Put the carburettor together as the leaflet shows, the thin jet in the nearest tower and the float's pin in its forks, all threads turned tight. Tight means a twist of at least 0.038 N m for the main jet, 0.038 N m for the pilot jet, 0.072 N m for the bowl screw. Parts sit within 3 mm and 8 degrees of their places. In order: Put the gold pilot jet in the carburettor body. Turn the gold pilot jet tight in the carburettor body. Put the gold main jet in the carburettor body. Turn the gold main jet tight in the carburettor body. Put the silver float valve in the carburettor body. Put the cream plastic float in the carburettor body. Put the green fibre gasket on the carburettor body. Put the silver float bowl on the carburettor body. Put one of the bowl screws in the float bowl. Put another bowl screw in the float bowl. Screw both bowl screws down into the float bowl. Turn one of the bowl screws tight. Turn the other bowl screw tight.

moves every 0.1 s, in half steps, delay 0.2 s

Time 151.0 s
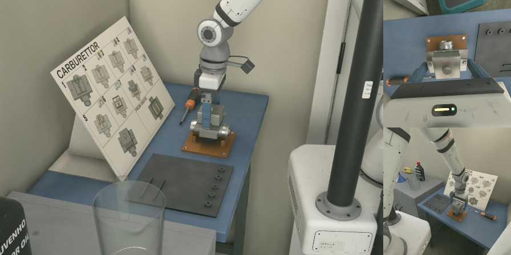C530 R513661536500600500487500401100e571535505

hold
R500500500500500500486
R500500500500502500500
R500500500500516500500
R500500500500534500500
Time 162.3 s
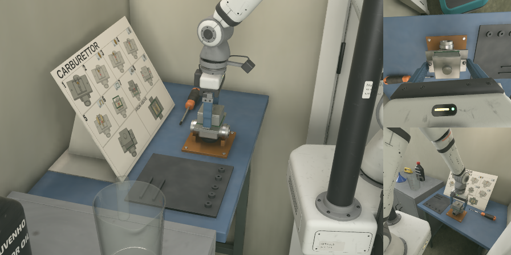C530 R513661536499600500469500405096e571535505

R500500500500512500510
R500500500500504500505
R500500500500496500500
R500500500500466500500
R500500500500440500500
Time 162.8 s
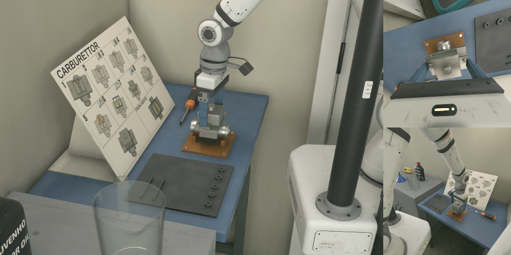C530 R513661536499600500461500408100e571535505

R500500500500454500500
R500500500500482500486
R500500500500496500500
R500500500500502500500
R500500500500518500500
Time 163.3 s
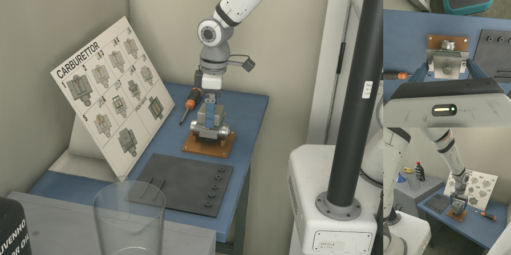C530 R513661536499600500490500400094e571535505

R502500501500534500500
R502500501500544500500
R500498500500544500500
R497498501500530500500
R500498500500514500510
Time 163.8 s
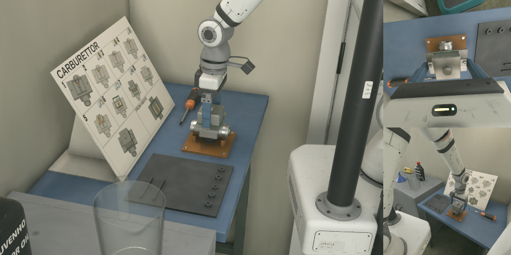C530 R514661536500600500466500406096e571535505

R500498500500506500504
R499498502500498500500
R500498500500468500500
R500500500500440500500
R500500500500454500500
